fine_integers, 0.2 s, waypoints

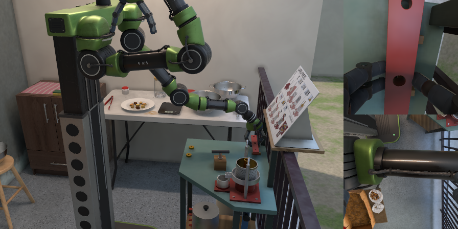R 239 -243 1569, 0 0 -100, 100 0 0, 126, tips 0 -75 146, 12 74 147, -12 74 147. L 731 352 846, 12 0 -99, 99 3 12, 26, tips 0 19 144, 12 -23 146, -12 -23 146. Base. Camera 607 -1381 1762, -18 90 -40, 98 20 -1
23873,-24316,156936,-22201,-22199,48,12610,0,-7484,14560,1152,7361,14675,-1151,7361,14675,73106,35228,84601,21263,21934,1283,2575,0,1944,14409,1151,-2350,14617,-1151,-2331,14617,0,0,0

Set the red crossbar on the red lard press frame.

23690,-24365,156941,-22212,-22210,27,12610,0,-7483,14560,1151,7360,14675,-1152,7360,14675,68768,35105,89085,21255,21931,1312,1108,0,-1022,12883,1151,206,13644,-1152,331,13553,-5,4,-3
